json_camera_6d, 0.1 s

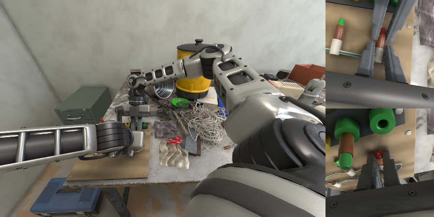R -110 103 487, -3 100 9, 100 4 -5, 11. L -111 122 461, 3 28 96, 100 3 -5, 17. Camera 384, 0 -82 -58
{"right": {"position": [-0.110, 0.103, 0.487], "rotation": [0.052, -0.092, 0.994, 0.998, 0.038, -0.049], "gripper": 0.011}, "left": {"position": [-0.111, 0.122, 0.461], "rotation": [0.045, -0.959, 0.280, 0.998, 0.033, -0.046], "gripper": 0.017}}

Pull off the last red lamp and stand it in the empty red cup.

{"right": {"position": [-0.110, 0.103, 0.487], "rotation": [0.052, -0.093, 0.994, 0.998, 0.038, -0.049], "gripper": 0.000}, "left": {"position": [-0.111, 0.122, 0.460], "rotation": [0.044, -0.959, 0.281, 0.998, 0.033, -0.046], "gripper": 0.000}}
